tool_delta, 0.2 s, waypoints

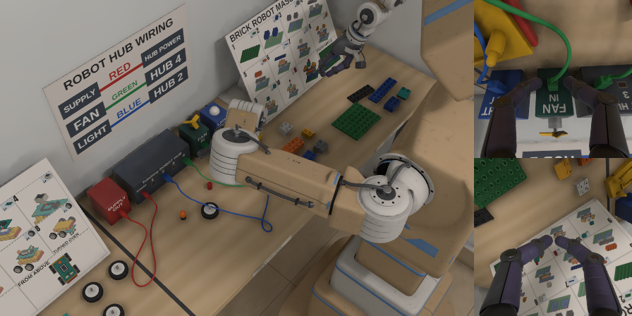R 255 990 1093, -36 93 9, -90 -33 -29, 2, tips 0 -8 146, 0 10 146. L -86 1108 913, -45 80 41, -68 -1 -73, 31, tips 0 24 146, 0 -24 147. Base. Camera 1152, 0 78 62, 100 1 0

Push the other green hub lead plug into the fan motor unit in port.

R500500500500500500498t500503500i500495500 L500500500500500500499t500500500i500500499 B500500500
